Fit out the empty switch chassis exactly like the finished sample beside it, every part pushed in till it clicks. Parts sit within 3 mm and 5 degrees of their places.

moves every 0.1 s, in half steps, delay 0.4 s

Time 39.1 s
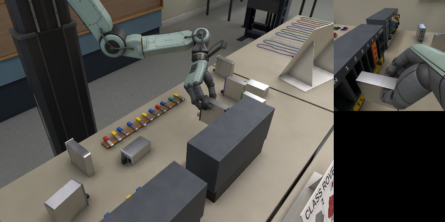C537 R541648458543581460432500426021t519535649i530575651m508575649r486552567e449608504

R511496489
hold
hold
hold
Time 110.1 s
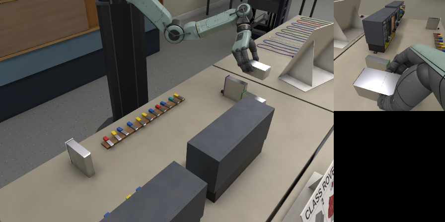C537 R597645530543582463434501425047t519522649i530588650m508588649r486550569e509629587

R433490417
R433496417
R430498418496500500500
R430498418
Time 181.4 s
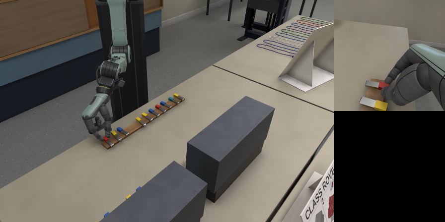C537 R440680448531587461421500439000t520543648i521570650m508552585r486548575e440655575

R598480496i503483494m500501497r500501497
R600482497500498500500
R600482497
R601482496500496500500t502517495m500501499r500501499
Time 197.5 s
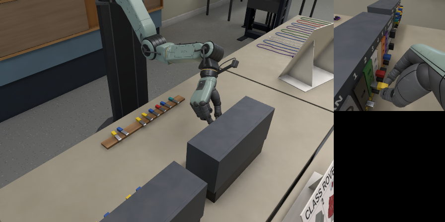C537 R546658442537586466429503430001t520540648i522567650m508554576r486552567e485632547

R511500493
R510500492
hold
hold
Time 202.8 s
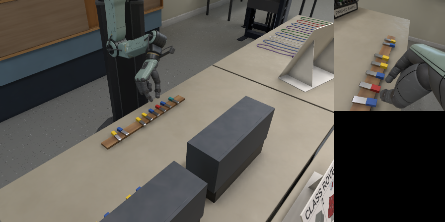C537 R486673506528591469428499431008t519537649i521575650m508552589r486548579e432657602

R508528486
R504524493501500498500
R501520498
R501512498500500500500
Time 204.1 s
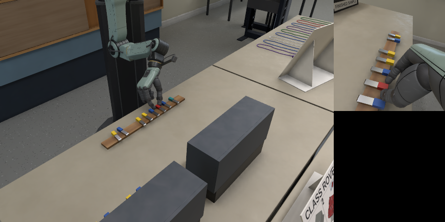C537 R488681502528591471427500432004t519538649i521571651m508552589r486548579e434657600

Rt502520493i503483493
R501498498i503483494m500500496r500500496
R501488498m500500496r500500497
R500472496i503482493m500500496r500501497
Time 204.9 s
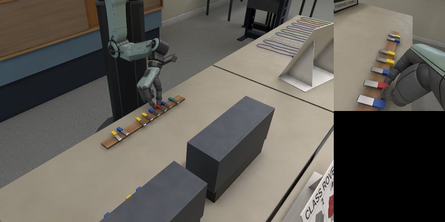C537 R488680502528592471427500432000t519542648i523568651m508552583r486548574e434657600

R530472404500502500500
R529472405m500502498r500501498
R529472405
R529472405497502501500
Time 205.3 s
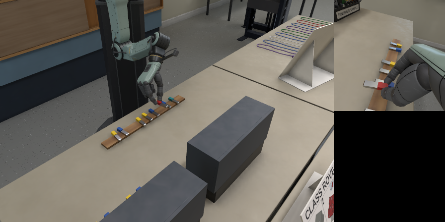C537 R490671495528591471427500432000t519542648i523568650m508552579r486550570e441657592

R532472405
R530472404498502499500
R530472404
R529472405t504518494r500501500
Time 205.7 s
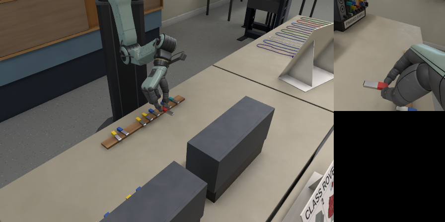C537 R497665473528592471426501432000t519542648i523568650m508554576r486551568e455654575

R529472405
R530474408498502499500
R530474413
R528480426
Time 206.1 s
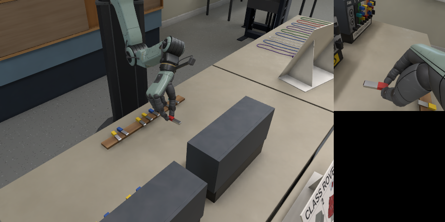C537 R503659452527592470426501433001t519542648i523568650m508554575r486551567e465646557

R529488448
R528496465
R523498477
R515500486
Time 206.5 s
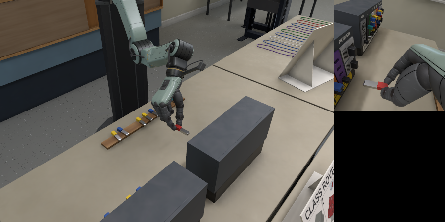C537 R510653432527592470425501434001t520542648i523568650m508554575r486552567e473635540

R508502495
hold
hold
hold
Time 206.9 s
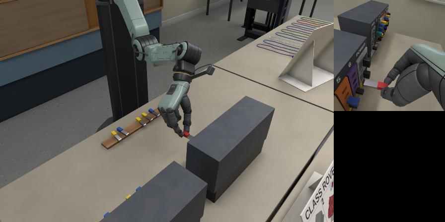C537 R516652423527591470425501434001t520542648i523568650m508554575r486552567e477627533

R505500499498504499500
R512498496498506499500
R515498495498506499500
R512498496
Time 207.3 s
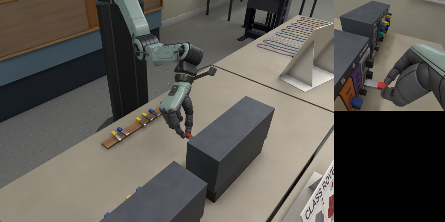C537 R517652422527591470425500434001t520542648i523568650m508554575r486552567e478626533

R508500498501502498500
R505498496
R506500494
R506500494
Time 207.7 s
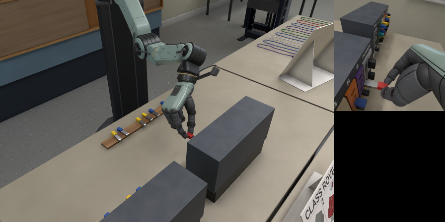C537 R519652421527591468423500436001t520542648i523568650m508554575r486552567e480625532

R506498494t505518494
hold
hold
hold
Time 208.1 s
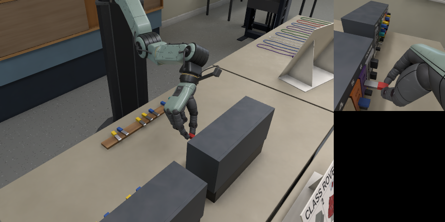C537 R520652421527591468422501437001t519542648i523568650m508554575r486552567e481623531

R498502503t506517495
R491502511
R486502512
R486500512
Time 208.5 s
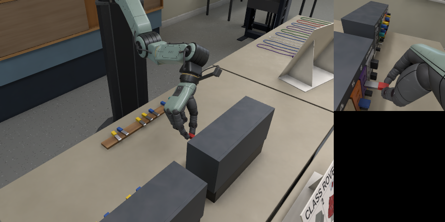C537 R520652420527591468422501437000t518542648i522568650m508554575r486552567e481623531

R490500508
hold
R500500500
hold
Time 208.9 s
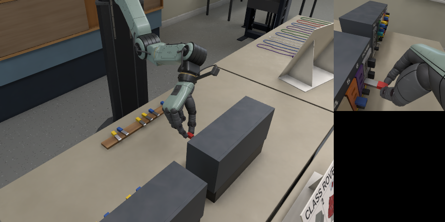C537 R518652422527591468422501437001t521541649i523568650m508554575r486552567e479625533

hold
R500500496499490502500
R503500490501480503500
R506500490
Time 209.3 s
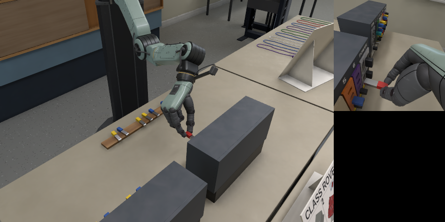C537 R517652423527591468422501437001t521541649i523568650m508554575r486552567e479626533

R510500492500496500500
R509500494
R508498495
R506498494
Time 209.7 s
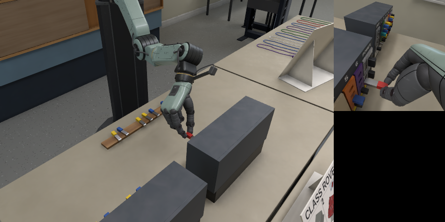C537 R518652422529591471428500431001t521541649i523568650m508554575r486552567e478627533

R506500494
hold
hold
hold
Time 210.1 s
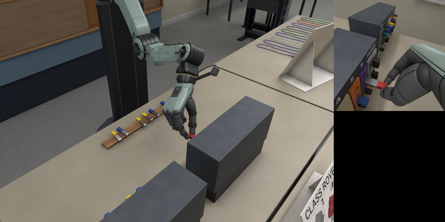C537 R520652421529591471428500430001t521541649i523568650m508554575r486552567e478625532

hold
R506500494
R512500488
R515500486
R517498487
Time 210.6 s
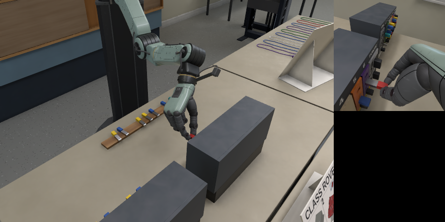C537 R520652420529591471428500430001t521541649i523568650m508554575r486552567e479624531

R518500485
R517500484
R517500487
R513500489
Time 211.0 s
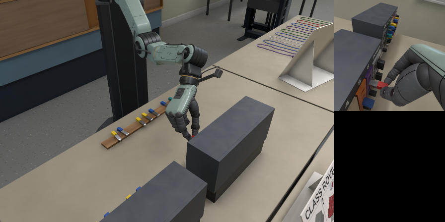C537 R522652418529591471428500430001t521541649i523568650m508554575r486552567e480622530

R511500490
R509500494
R508500495
hold
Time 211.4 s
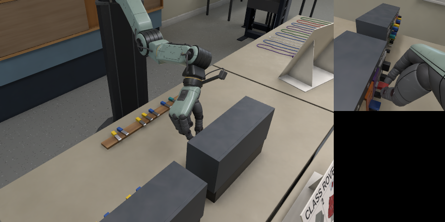C537 R525652415529591471428500431001t520541649i522568650m508554575r486552567e482618527

R508500495498498499500
hold
hold
R501502498500500500500
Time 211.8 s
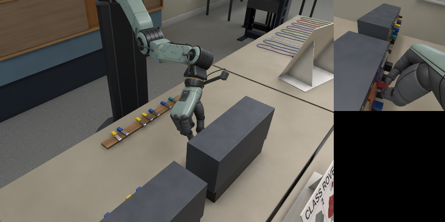C537 R526652415529591471428500431001t520541649i522568650m508554575r486552567e483617527

hold
hold
hold
R500500500
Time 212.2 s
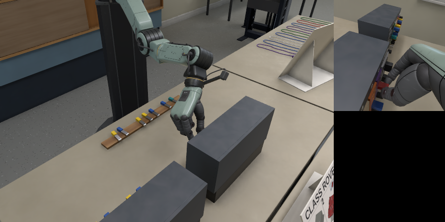C537 R526652415529591471428500430001t520541649i522568650m508554575r486552567e483617527

hold
hold
R501500498
R500500500
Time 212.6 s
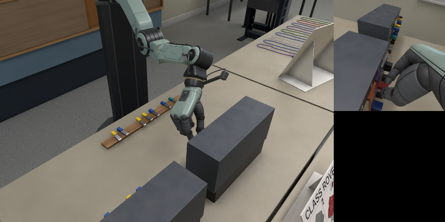C537 R526652415528591471428500430001t520541649i522568650m508554575r486552567e483617527

hold
hold
hold
Rt502515496i501486495
Rt501506498i501494498
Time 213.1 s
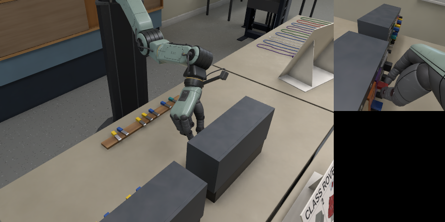C537 R526652415529591471428500430001t521541649i523568650m508554575r486552567e483618527

Rt500499500i501500500
Ri501501500
hold
Rt501500500i500501500
Rt501498500i500502500
Rt500495500i499504500
hold
Rt499499500i499503500m500499505r500498504
R498500503m500500505r500497507
R481502519t499502500i499501500m500499505r500497508
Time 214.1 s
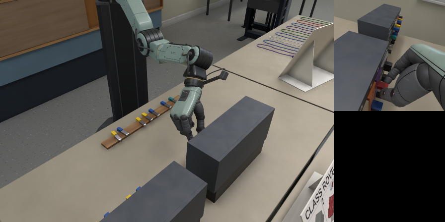C537 R526652415529591471428500430005t521539649i523571650m508554575r486552567e483618527

R462506540499500497500m500497506r500499507
R448510555m500498506r500500505
R440516564498502499500m500500503r500500503
R439522570498504499500m500500503r500500502
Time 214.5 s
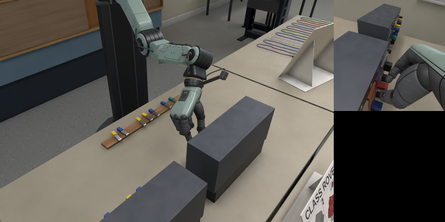C537 R525652415529591471428500430010t520535649i522575650m508554579r486550571e483618527

R438524572498504499500m500500503
R437524574498504499500
R437524574498504499500m500501502
R438524572498502499500
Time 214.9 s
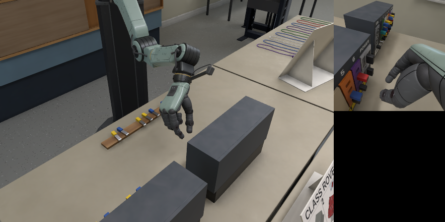C537 R515654426530590469428500431008t520537649i521575650m508552586r486549579e475632537

R436524571498502499500
R438524572498504499500
R437526574498504499500
R437526574498504499500
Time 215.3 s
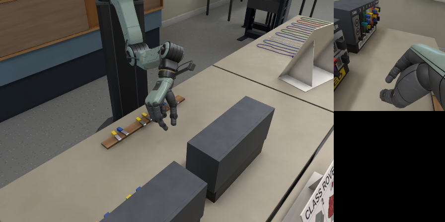C537 R502659442530589467426500433008t520537649i521575650m508552589r486549580e464645553

R438526572499504497500
R439526570499504497500
R439528570498502499500
R442528568498502499500
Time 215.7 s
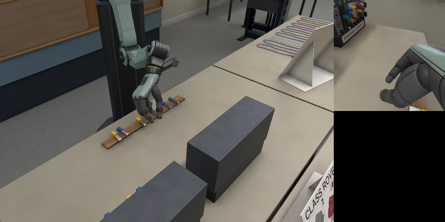C537 R488664458531588464425499434008t520537649i521575650m508552589r486549580e453653569

R449524560498504499500
R463516541
R484508518
hold
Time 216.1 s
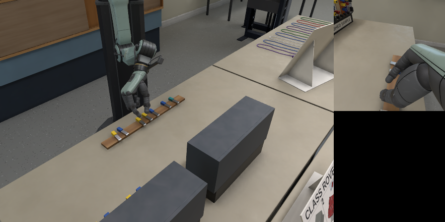C537 R474670474531587462423500436008t520537649i521575650m508552589r486549580e442657588

hold
hold
R503510490
R508520479
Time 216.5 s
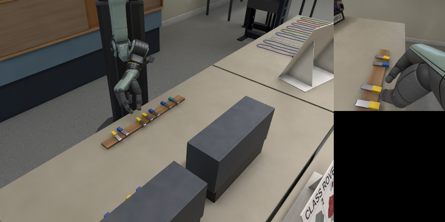C537 R466673483531587461422500437008t520537649i521575650m508552589r486549580e437657601

R510526480
R508528486
R504526493
R502522497
